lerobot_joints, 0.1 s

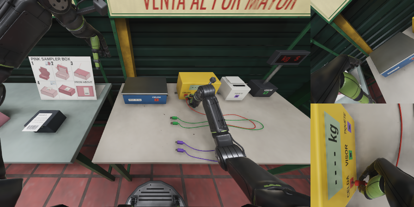R joints 37 15 -12 86 17 -88 140, 644 -231 851, 74 47 -48, -12 -61 -78, 1, tips 9 36 123, 16 58 125, 7 45 63, -10 43 56, -22 42 51. L joints 103 43 -66 90 73 -97 43, 545 221 1159, 0 0 -100, -100 0 0, 96, tips 15 12 123, 21 -106 124, 4 -106 125, -13 -107 122, -28 -104 102. Torso joints 371. Base. Camera 103 0 1342, 70 0 -71, 0 -100 0
{"right_j1.pos": 36.8, "right_j2.pos": 15.4, "right_j3.pos": -12.4, "right_j4.pos": 86.0, "right_j5.pos": 16.6, "right_j6.pos": -87.9, "right_j7.pos": 140.2, "right_grip.pos": 1, "right_thumb_x.pos": 8.9, "right_thumb_y.pos": 35.6, "right_thumb_z.pos": 123.4, "right_index_x.pos": 16.1, "right_index_y.pos": 57.8, "right_index_z.pos": 124.9, "right_middle_x.pos": 6.8, "right_middle_y.pos": 44.7, "right_middle_z.pos": 62.7, "right_ring_x.pos": -10.5, "right_ring_y.pos": 43.2, "right_ring_z.pos": 56.1, "right_little_x.pos": -22.0, "right_little_y.pos": 41.6, "right_little_z.pos": 50.6, "left_j1.pos": 103.3, "left_j2.pos": 42.7, "left_j3.pos": -66.0, "left_j4.pos": 90.4, "left_j5.pos": 72.8, "left_j6.pos": -97.3, "left_j7.pos": 43.0, "left_grip.pos": 100, "left_thumb_x.pos": 15.1, "left_thumb_y.pos": 12.0, "left_thumb_z.pos": 123.1, "left_index_x.pos": 21.1, "left_index_y.pos": -105.6, "left_index_z.pos": 124.2, "left_middle_x.pos": 4.0, "left_middle_y.pos": -106.2, "left_middle_z.pos": 125.3, "left_ring_x.pos": -12.5, "left_ring_y.pos": -106.9, "left_ring_z.pos": 121.5, "left_little_x.pos": -28.1, "left_little_y.pos": -104.4, "left_little_z.pos": 102.2, "t1.pos": 371.3, "forward.pos": 0.0, "left.pos": 0.0, "turn_left.pos": 0.0}

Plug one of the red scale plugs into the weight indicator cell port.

{"right_j1.pos": 36.7, "right_j2.pos": 15.5, "right_j3.pos": -12.3, "right_j4.pos": 86.1, "right_j5.pos": 16.7, "right_j6.pos": -87.8, "right_j7.pos": 140.1, "right_grip.pos": 2, "right_thumb_x.pos": 8.9, "right_thumb_y.pos": 33.6, "right_thumb_z.pos": 123.4, "right_index_x.pos": 16.1, "right_index_y.pos": 59.8, "right_index_z.pos": 124.9, "right_middle_x.pos": 6.8, "right_middle_y.pos": 44.8, "right_middle_z.pos": 62.7, "right_ring_x.pos": -9.9, "right_ring_y.pos": 42.7, "right_ring_z.pos": 56.6, "right_little_x.pos": -21.1, "right_little_y.pos": 41.7, "right_little_z.pos": 51.0, "left_j1.pos": 103.4, "left_j2.pos": 42.7, "left_j3.pos": -66.0, "left_j4.pos": 90.5, "left_j5.pos": 72.8, "left_j6.pos": -97.3, "left_j7.pos": 43.0, "left_grip.pos": 100, "left_thumb_x.pos": 15.1, "left_thumb_y.pos": 12.0, "left_thumb_z.pos": 123.1, "left_index_x.pos": 21.1, "left_index_y.pos": -105.6, "left_index_z.pos": 124.2, "left_middle_x.pos": 4.0, "left_middle_y.pos": -106.2, "left_middle_z.pos": 125.3, "left_ring_x.pos": -12.5, "left_ring_y.pos": -106.9, "left_ring_z.pos": 121.5, "left_little_x.pos": -28.1, "left_little_y.pos": -104.4, "left_little_z.pos": 102.2, "t1.pos": 371.3, "forward.pos": -0.1, "left.pos": 0.1, "turn_left.pos": 0.0}
